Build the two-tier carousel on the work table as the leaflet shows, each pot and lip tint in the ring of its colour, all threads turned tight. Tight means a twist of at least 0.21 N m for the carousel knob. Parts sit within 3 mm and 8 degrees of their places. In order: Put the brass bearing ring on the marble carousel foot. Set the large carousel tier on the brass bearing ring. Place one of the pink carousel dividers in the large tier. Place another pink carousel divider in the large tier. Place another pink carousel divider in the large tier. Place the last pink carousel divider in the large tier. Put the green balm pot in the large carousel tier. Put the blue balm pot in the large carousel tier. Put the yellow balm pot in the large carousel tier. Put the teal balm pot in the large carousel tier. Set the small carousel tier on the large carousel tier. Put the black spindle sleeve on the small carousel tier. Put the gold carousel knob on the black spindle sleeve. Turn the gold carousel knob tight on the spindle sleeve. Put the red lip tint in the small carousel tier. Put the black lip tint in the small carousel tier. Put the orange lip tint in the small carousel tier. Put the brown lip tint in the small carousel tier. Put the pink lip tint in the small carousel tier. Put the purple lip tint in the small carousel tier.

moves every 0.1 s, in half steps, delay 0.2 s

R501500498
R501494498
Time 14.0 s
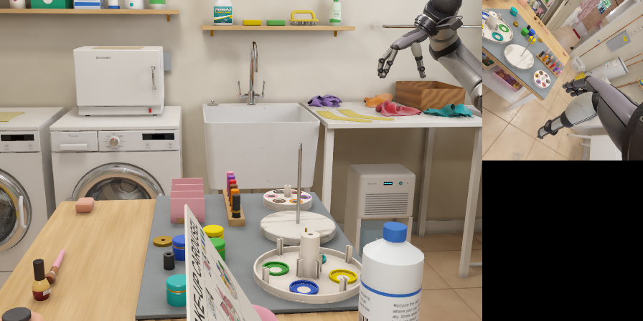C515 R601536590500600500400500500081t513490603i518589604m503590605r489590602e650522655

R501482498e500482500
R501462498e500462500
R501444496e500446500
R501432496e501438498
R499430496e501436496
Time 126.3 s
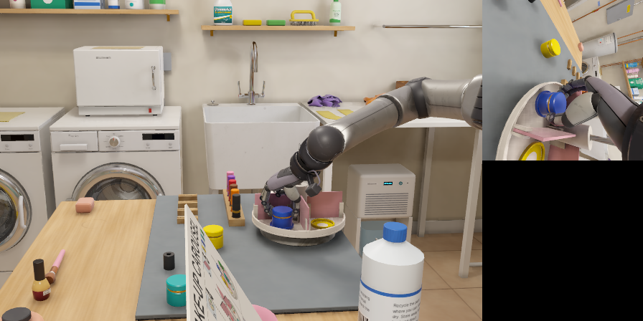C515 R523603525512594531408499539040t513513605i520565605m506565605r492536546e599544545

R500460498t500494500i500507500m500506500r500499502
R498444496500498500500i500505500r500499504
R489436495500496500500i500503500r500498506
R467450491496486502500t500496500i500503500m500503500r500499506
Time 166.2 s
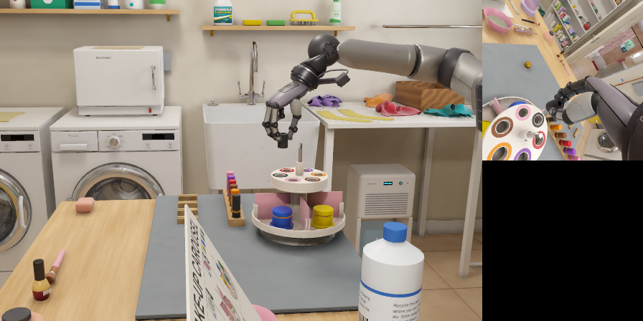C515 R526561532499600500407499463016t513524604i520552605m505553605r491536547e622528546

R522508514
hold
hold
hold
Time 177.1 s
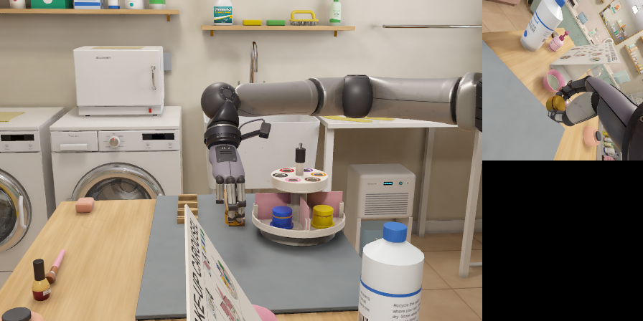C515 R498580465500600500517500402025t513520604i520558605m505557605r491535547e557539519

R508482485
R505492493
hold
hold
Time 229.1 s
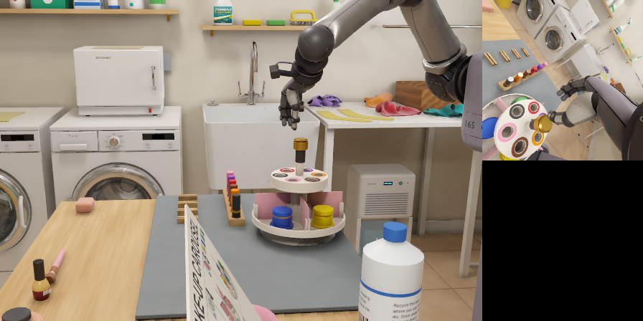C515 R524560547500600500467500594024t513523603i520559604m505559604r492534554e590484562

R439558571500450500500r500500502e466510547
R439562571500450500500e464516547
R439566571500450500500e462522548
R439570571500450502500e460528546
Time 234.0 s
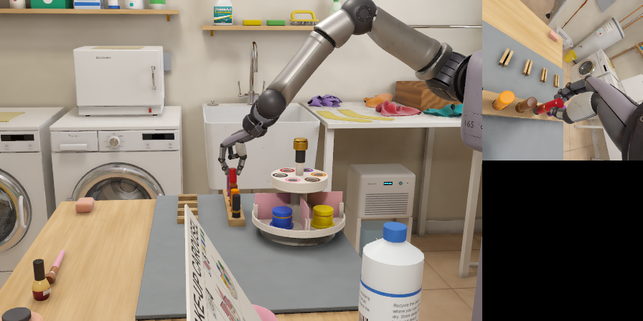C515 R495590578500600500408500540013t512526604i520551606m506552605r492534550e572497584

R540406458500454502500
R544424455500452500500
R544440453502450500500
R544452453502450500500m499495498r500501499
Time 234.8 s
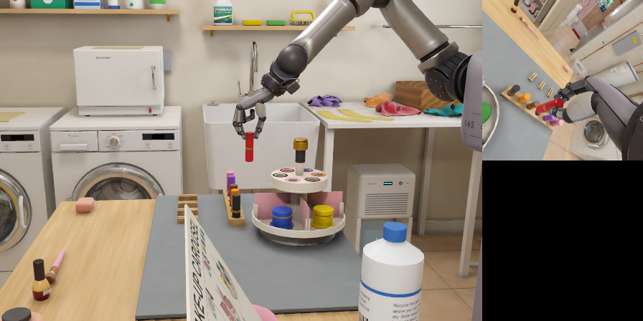C515 R507569566499600501400499494013t513526605i520552606m505552605r492536547e586484600

R546482453498448500500e507520564
R544486455498450500500e503526562
R544488455498450500500e498530555
R544492453500450500500e493534551
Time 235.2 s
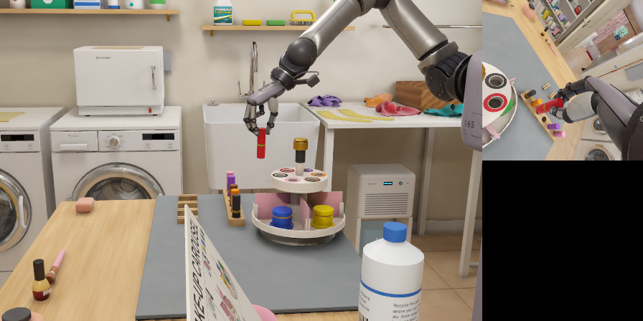C515 R515566558499600500407499463013t513526605i520552606m505552605r492536547e588486610

R544496453500450500500e488538546
R544500453500450502500e486542540
R542502456500452500500e485542534
R537512462498458500500
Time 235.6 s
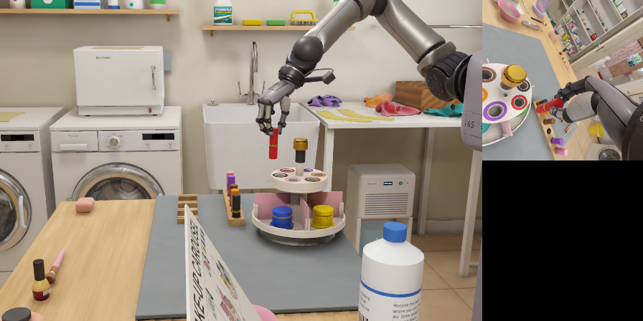C515 R521565551499600500420499439013t513526605i520552606m505552605r492536547e586492617

R528518470498468500500
R518516481498480500500
hold
R505504495500496500500
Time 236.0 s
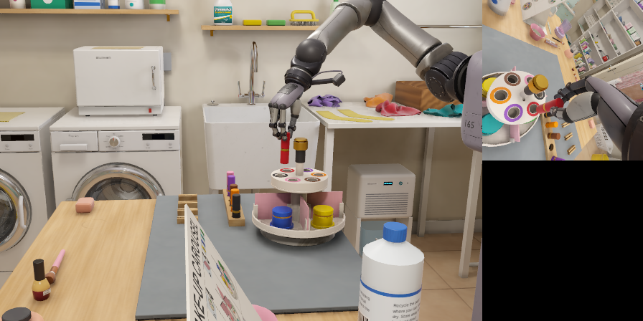C515 R526567546499600499433498426013t513526605i520552606m505552605r492536547e584497620

hold
hold
hold
hold
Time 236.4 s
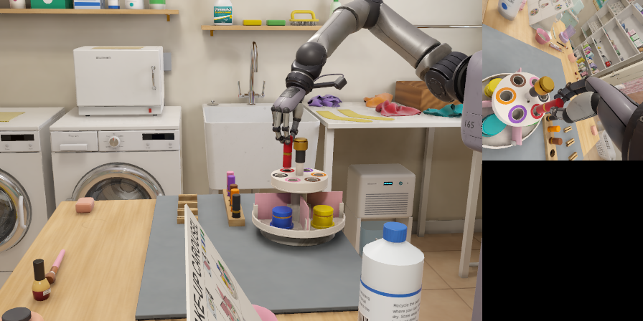C515 R527568546499600499435498424013t513526605i520552606m505552605r492536547e584497620

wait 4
R500500500
R500504500502500498500
R500508502501500496500
R500512500
R500514500
R502514498
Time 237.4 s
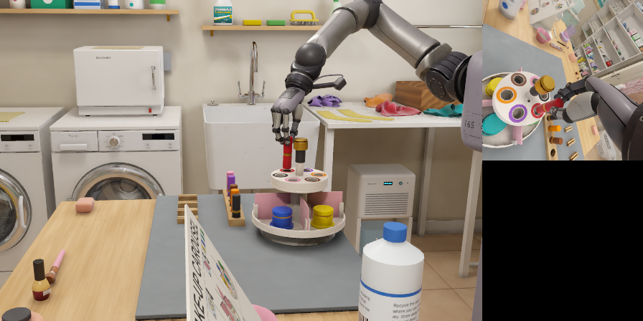C515 R526569546500600499435499424013t513526605i520552606m505552605r492536547e583498620

R502514498
R504514497
R502514500
R502514500
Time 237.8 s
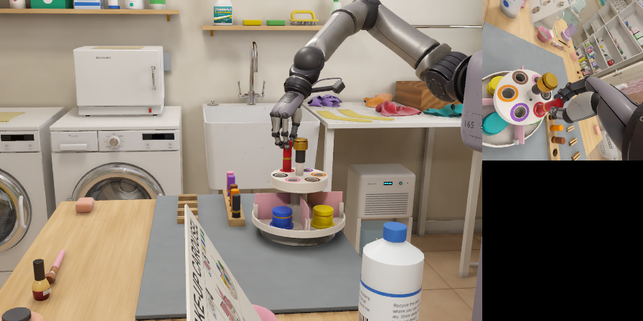C515 R526571546501600499435500424013t513526605i520552606m505552605r492536547e582499619

R502514500
R502512498
hold
hold
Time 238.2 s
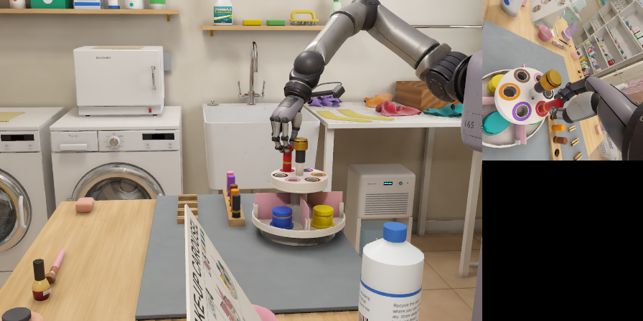C515 R526574546501600499435500424013t513526605i520552606m505552605r492536547e581499619

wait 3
Rt500507498i499496499m500497499
Rt500501500i500499500m500499500
R502496498t500499500i500501500m500501500
R502492500t500497500i500503500m500503500
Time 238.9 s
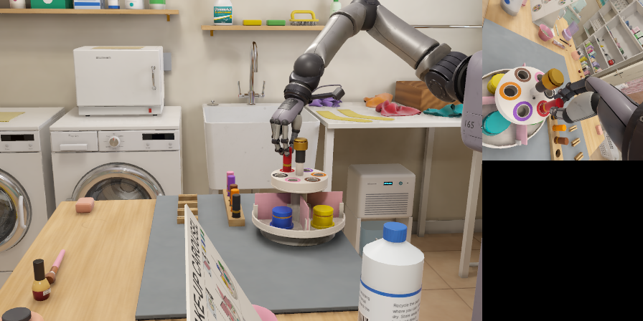C515 R526574546501600499435500424015t513525605i520552606m505552606r492536547e581499618

R502480500t500497500i500504500m500504500
R500466498t500494500i500508500m500507500r500499502
R494454499t500496500i500506500r500499504
R482456501t500499500i500502500m500502500r500499504
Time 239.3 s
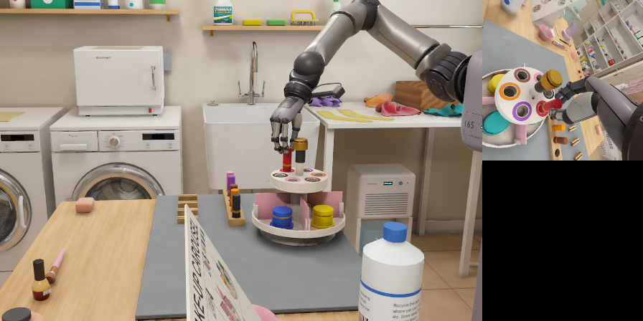C515 R526572546501600499435500424022t513522605i520557606m505556606r492535547e582498619

R462478503t500497500i500502500m500503500r500499505
R442506506r500499505
R423540511502500500500
R411562513502500502500
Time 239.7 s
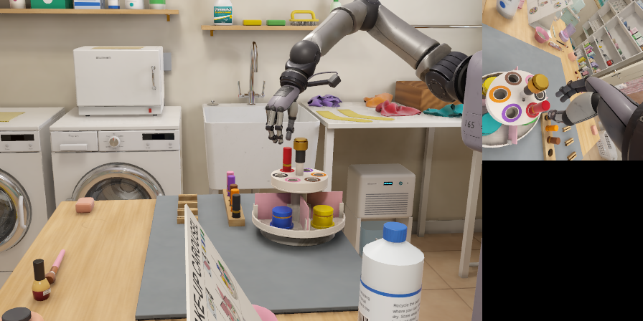C515 R521568547501600499435500424030t512518605i520561606m505561606r492534553e581500619

R407580513
R409590513
R419594512
R435592509
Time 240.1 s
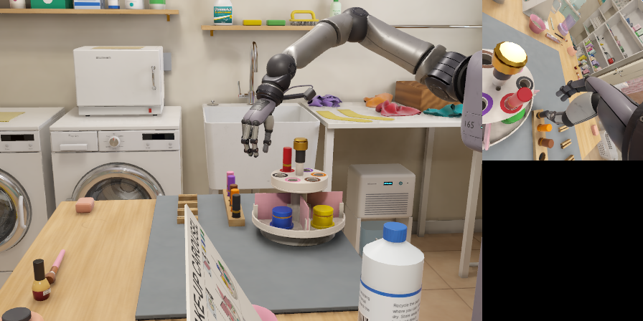C515 R505581549501600500436501423032t512517605i520561606m505562606r492534555e572509614

R456578506
R478562503
R492538501
hold
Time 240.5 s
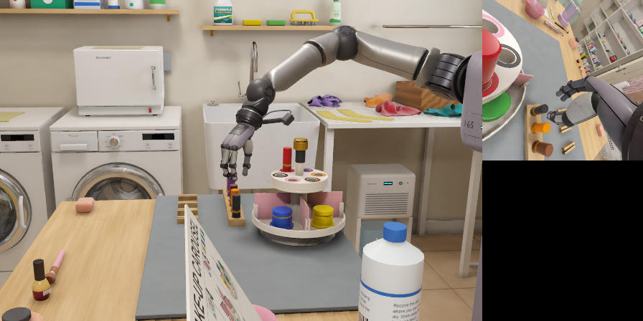C515 R498593550501600500436500424032t512517605i520561606m505562606r492534555e567520610

hold
hold
hold
R502512498
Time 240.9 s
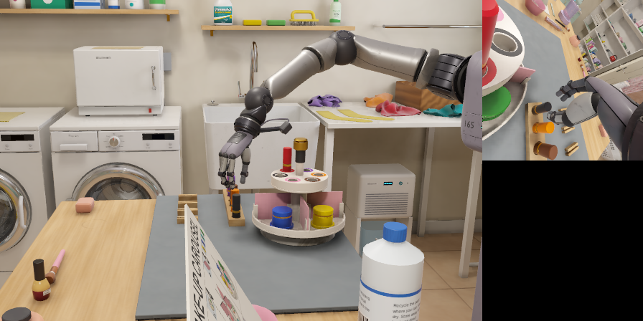C515 R498595550500600500436500424032t512517605i520561606m505562606r492534555e566521609

R504528497t500502500i499498500m500498500
R504540497
R504544497t500504500i500496500m500496500
R502540498t500506499i500495499m500497499
R502532498t500502499i500498499m500499499
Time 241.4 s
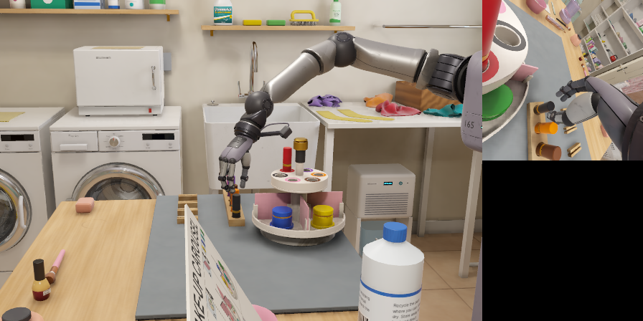C515 R498599550500600500436500424029t513518605i520560606m505560606r492534555e565524608

Rt500501500m500499500
R502508500
hold
Rt500504500i500497500m500496500
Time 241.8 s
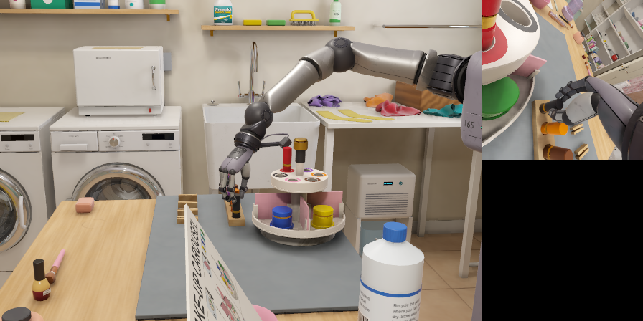C515 R498604550500600500436500423023t513522604i520557605m505558605r492534555e564526607

Rt500505500i500496500m500495500
Rt500505500i500496500m500495500
Rt500505500i500496500m500495500
Rt500500499i500496500m500499500
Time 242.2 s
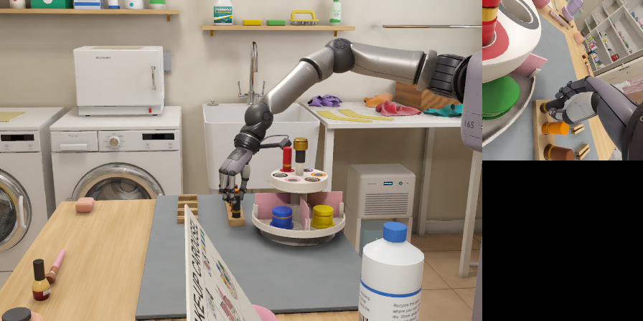C515 R498605550500600500436500424017t513525605i520554605m505554606r492534555e564526608

Rt500504499i500499500m500498499
Rt501509497i499498499m500497498r500500499
Rt501512497i499497499m500495498r500500497
Rt501509498i499497499m500496499
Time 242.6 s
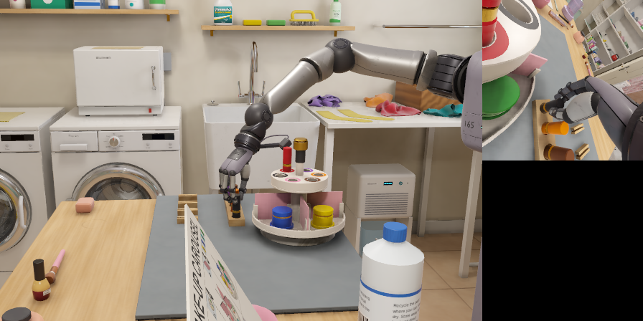C515 R498605550500600500436500424015t513525605i520553605m505552605r492534555e564526608

R504490497m500496498
R504480497i500496499m500495498r500500498e503496508
R502466498r500500498
R502454500t500509497r500500498
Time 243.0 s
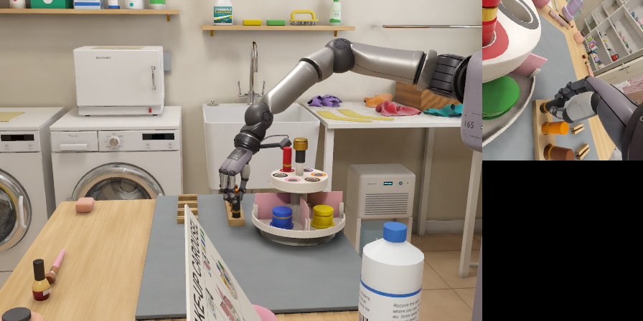C515 R498604550500600500436500424014t513526604i520553605m505552605r492534552e565525608

R506436497500498502500r500500498
R511418494500494502500r500500498
R522398487500488502500i499495498r500501498
R537382479500480500500
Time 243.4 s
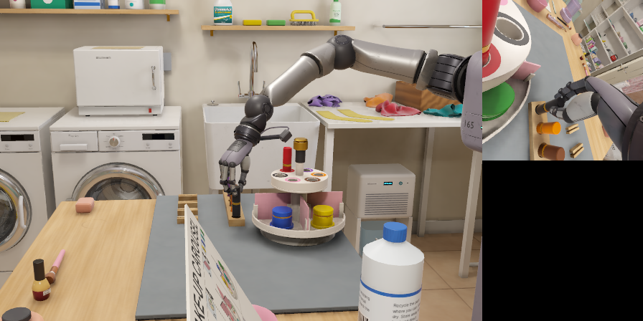C515 R498597550500600500436500423014t513526604i520553605m505552605r492534550e566521610

R554378470498468500500t500510497r500501499
R567382462498460500500r500501499
R577398457500454500500t501511497m500494498
R580414454500452500500r500501499
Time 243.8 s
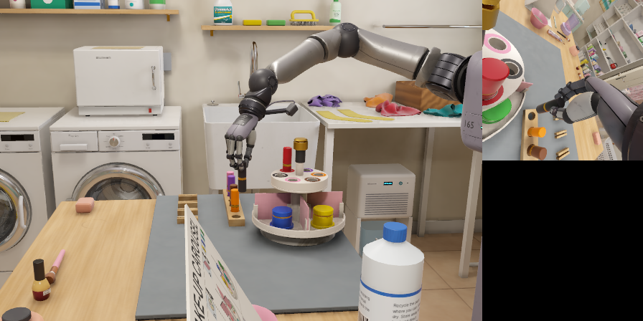C515 R503579547499600499445499416014t513526604i520552605m505552605r492535548e570514614

R582438452500450500500
R577462457500452500500e501504508
R560492465500464498500
R539516478500476498500
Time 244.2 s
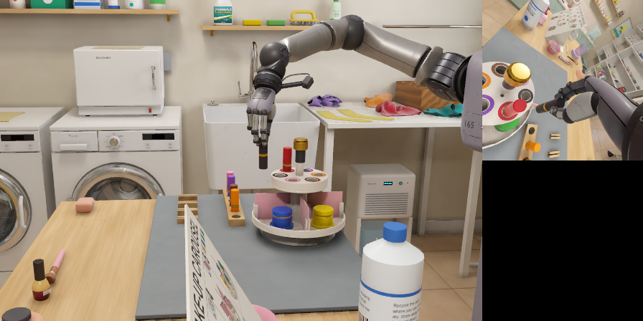C515 R517565539499600499472499404014t513526604i520553605m506552605r492536547e572511615

R523522489
hold
R506506497
hold
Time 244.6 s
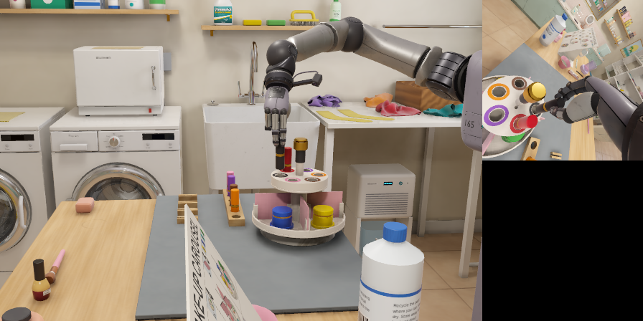C515 R522567536500600499482499402014t513526604i520553605m506552605r492536547e571513616

hold
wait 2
R502502500498500502500
R500508500499500504500
R500512500
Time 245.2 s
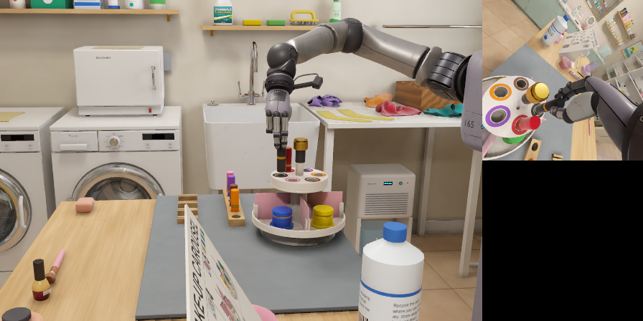C515 R522568536500600498483498402014t513526604i520553605m506552605r492536547e571513616

R502514500
R502514500
R504514499
R502512498
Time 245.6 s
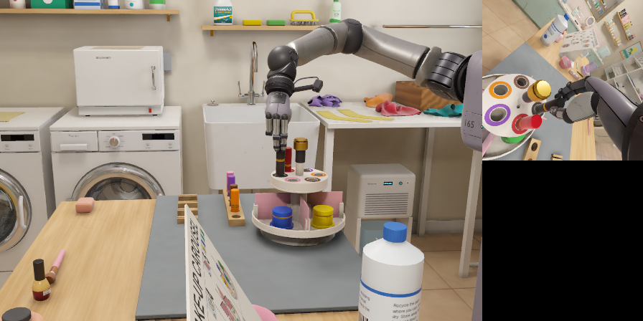C515 R522570536498600498483498402014t513526604i520553605m506552605r492536547e571514616

R502512498
R502514498
R502514498
R504514499
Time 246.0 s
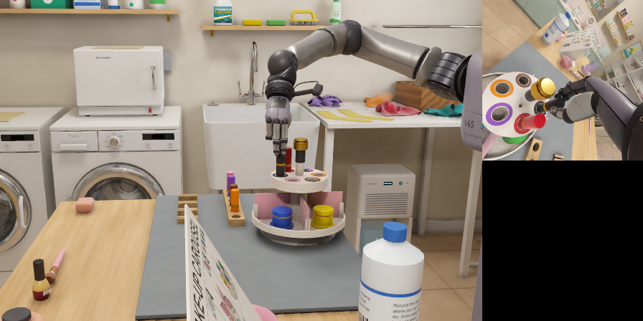C515 R522572536498600498483498402014t513526604i520553605m506552605r492536547e571515616

R502510500
R502506500
hold
hold
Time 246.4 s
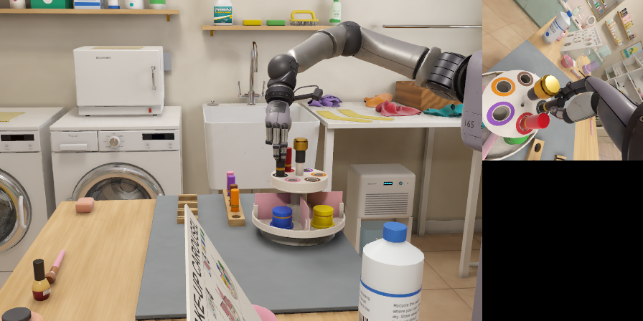C515 R522575536498600498483498402014t513526604i520553605m506552605r492536547e571516616

R502498498t502510498
Rt501504499i500498500m500497499
R502496498t500499500i500501500m500501500
R502492498t499498500i500502500m500502500
R502478498t499497500i500503500m500503500
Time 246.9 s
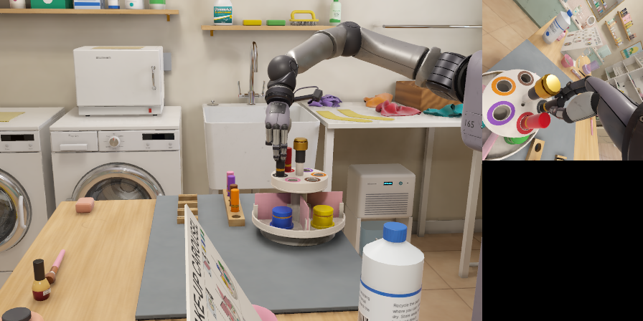C515 R522575536498600498483498402014t513526605i520553605m506552606r492536547e571516616

R502462500500500502500t500497500i500504500m500504500
R495452507501502504500t500495500i500505500m500506500r500499503
R484452516503506508500t500497500i500503500m500504500r500498505
R465472535504512514500t500496500i500504500m500505500r500498506
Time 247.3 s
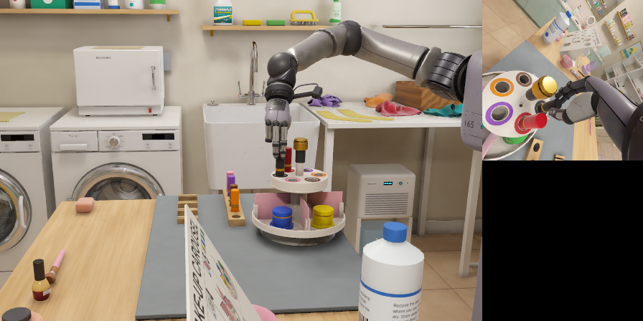C515 R521571537497600498482498402023t513522605i520557605m506557606r492536547e571514616

R447500554507518519500t500497500r500499505
R431530568507524523500r500500504
R422552574510526527500
R422572574512526527500e497520508
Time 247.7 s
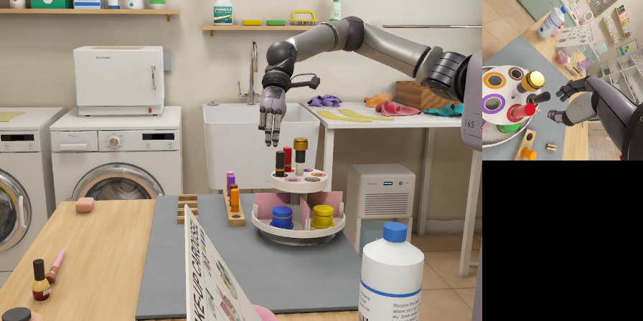C515 R514569544489599501474498403031t513518605i520561605m506562606r492534554e573513619

R427586569512524527500
R440596559511520523500
R454598545508514517500
R472586528506508511500
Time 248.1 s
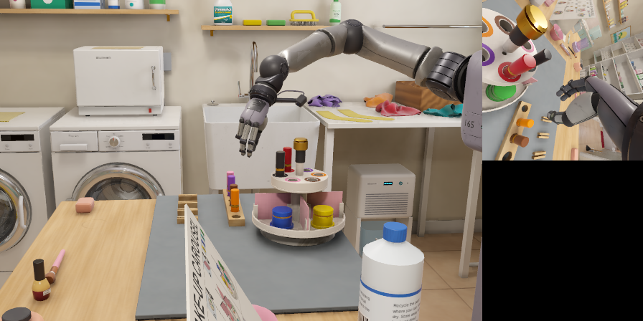C515 R502580555477597509463500407032t513518605i520561605m506562606r492534555e572516619

R486570514
R495544505
R500522500500502502500
hold
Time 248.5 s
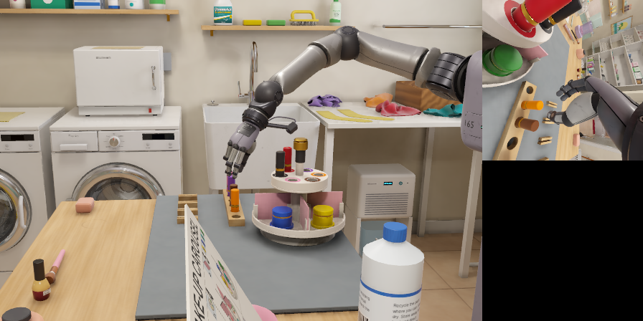C515 R497594560472595513458500409032t513518605i520561605m506562606r492534555e570520617

hold
hold
hold
R502512500
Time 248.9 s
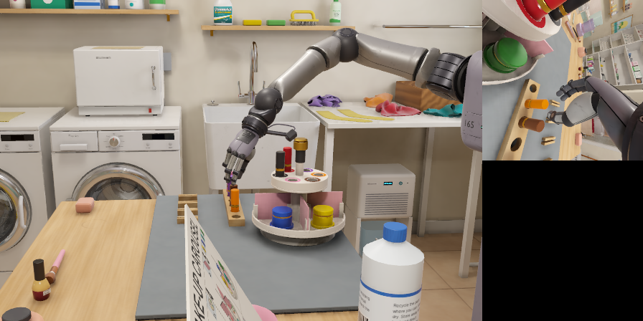C515 R497595560472595513457500409032t513518605i520561605m506562606r492534555e570520617

R504526499t500501500m500499500
R504540499t500506499i499498500m499497499
R502544500t500504500i500497500m500496500
R502538500i500499500m500498499
R502530498t500506499i500497500m500497499r500500499
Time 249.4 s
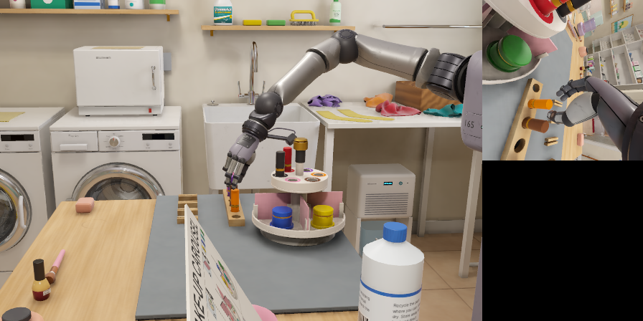C515 R497599560472595513457500410028t513520604i520561605m505560605r492534555e569521616

R504518497t500501500i500499500m500499500r500499500
Rt500504499i499497500m500497500r500500499
R502502500t500499500i500499500m500501500r500500501
Rt500502500i500497500m500497500
